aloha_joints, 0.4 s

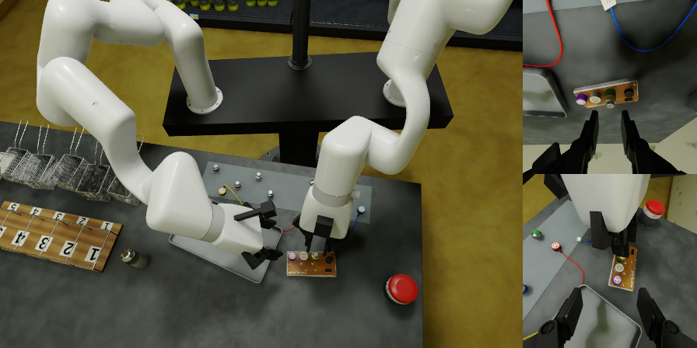R joints 132 -54 -112 116 -6 32 -95, 580 -95 99, 0 71 -70, 96 19 19, 72. L joints 33 25 -2 116 -19 16 -147, 587 16 89, 40 -12 -91, 27 96 0, 31. Camera 786 -54 801, -47 -8 -88, -2 100 -8
[0.580, 0.429, -0.043, 2.026, -0.335, 0.283, -2.568, 0.35, 2.298, -0.941, -1.954, 2.023, -0.112, 0.558, -1.658, 0.81]

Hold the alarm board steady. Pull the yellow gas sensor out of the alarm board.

[0.579, 0.430, -0.043, 2.027, -0.336, 0.280, -2.567, 0.35, 2.450, -1.177, -2.046, 1.848, -0.033, 0.499, -1.579, 0.81]
